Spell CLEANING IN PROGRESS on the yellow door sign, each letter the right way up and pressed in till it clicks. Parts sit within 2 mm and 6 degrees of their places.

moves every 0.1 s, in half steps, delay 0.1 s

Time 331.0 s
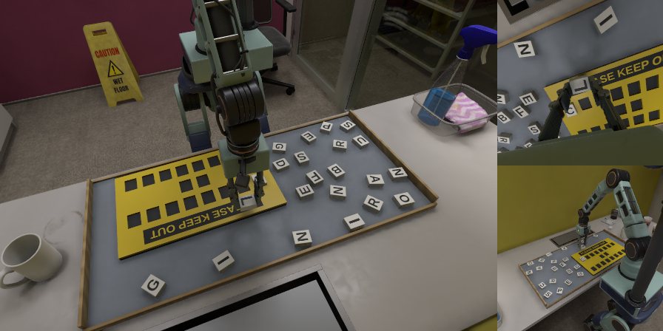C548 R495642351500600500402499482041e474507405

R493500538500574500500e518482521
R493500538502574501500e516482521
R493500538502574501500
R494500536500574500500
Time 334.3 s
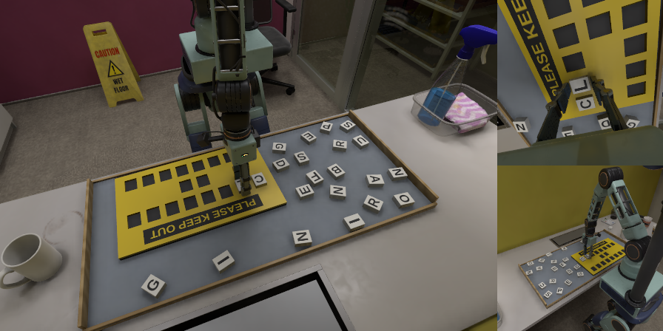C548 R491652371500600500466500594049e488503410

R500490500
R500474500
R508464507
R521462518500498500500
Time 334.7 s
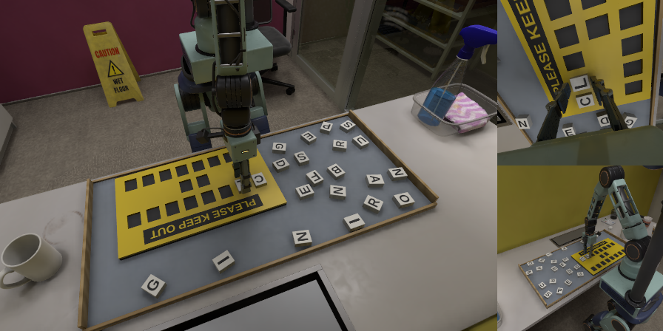C548 R492647372500600500466500594049e488500413

R540470537500494500500
R561480556500490500500
R579488570500488500500
R590492581500488500500
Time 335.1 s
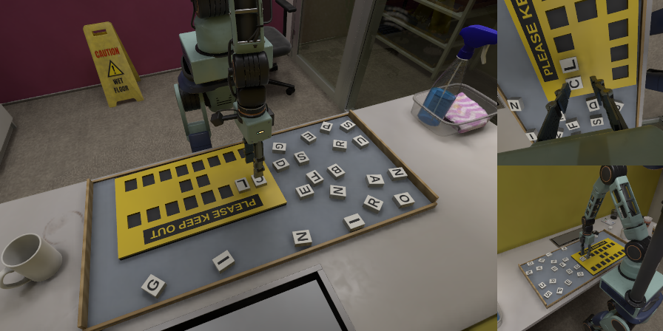C548 R502642381500600500461500592049e492496420

R598496588500488500500
R598498590500488500500
R596500589500488500500e547494546
R596502589503486499500e546498544
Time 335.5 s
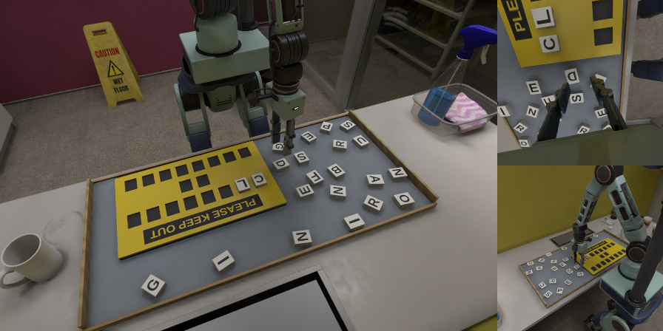C548 R525641403499600499452501588049e506492435

R590506583503486499500e547504542
R580510573501490498500e544508537
R564518559501492498500
R540530537
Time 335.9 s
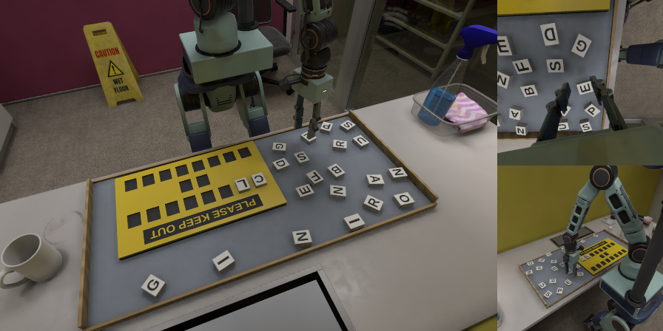C548 R542643419500600499444501583049e517493444

R521532518503496499500
R509524505
R502514501
hold
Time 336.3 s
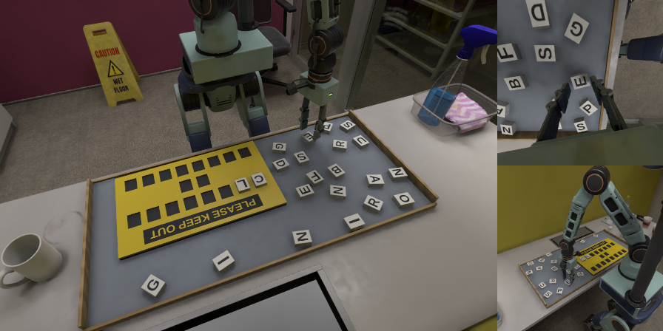C548 R545649422500600500443500582049e521497442

hold
hold
R497514501
R497528501
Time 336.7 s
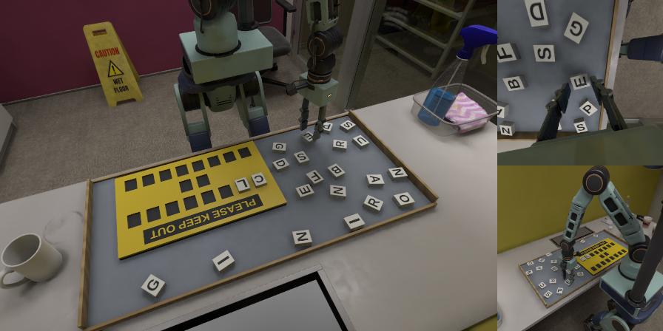C548 R545649422500600500443500582049e521497441

R499526502
R502512501
R500504500
hold
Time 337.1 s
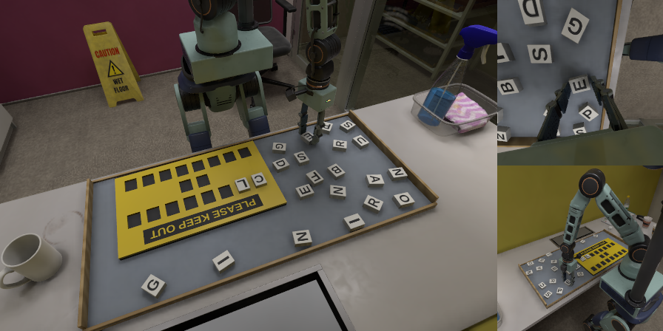C548 R545654422500600500443500582049e524500439

hold
R499500502500500500481
hold
R500500500
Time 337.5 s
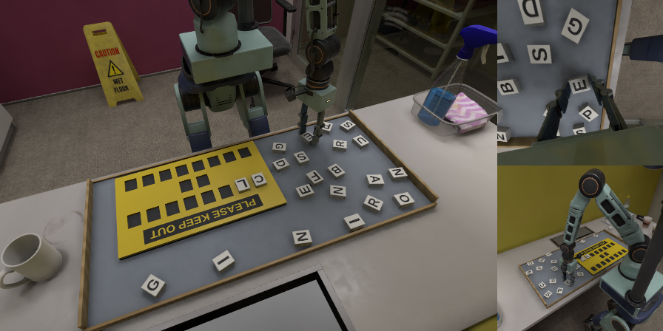C548 R545654422500600500443500582046e524501439

hold
hold
hold
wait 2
R500478500
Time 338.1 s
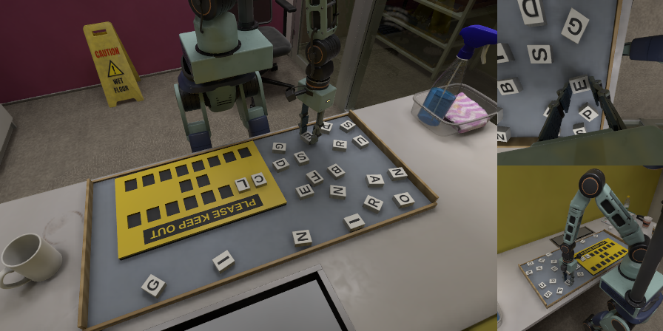C548 R545654422500600500443500582041e524501439

R499458497
R485454488500502500500
R469462474499504502500
R448474456499506502500
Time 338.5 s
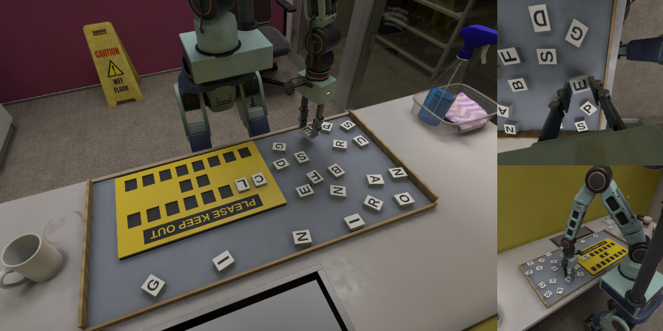C548 R542645419500600500444500583041e517494442

R428484440500508500500
R413490427500510500500
R407494422500510500500
R403498421499510502500
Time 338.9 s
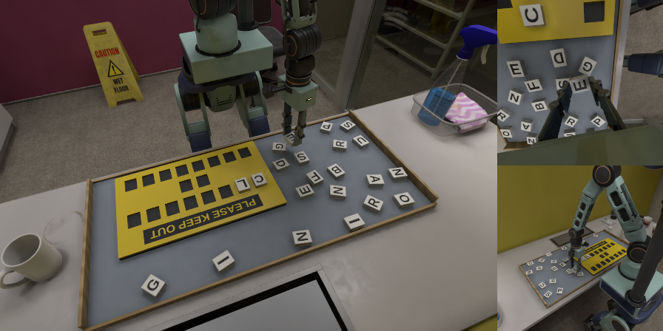C548 R524642404501600500450500587041e505492433

R402498418499512502500
R403500419499512502500
R405502422499510502500
R405502422499510502500e441514458
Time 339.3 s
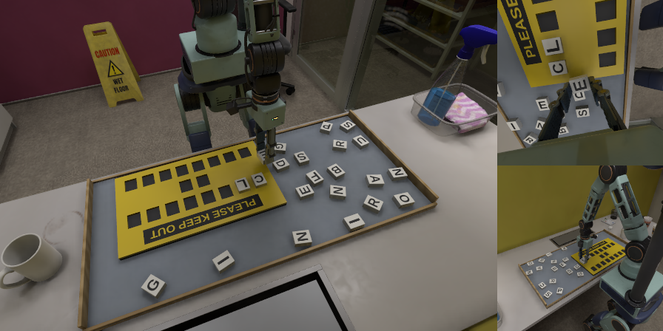C548 R503642386500600501457499591041e493494423

R403502419497512501500e441516458
R412504426498510499500e452518462
R424508439500508500500e463522466
R447516458499506502500e475522470
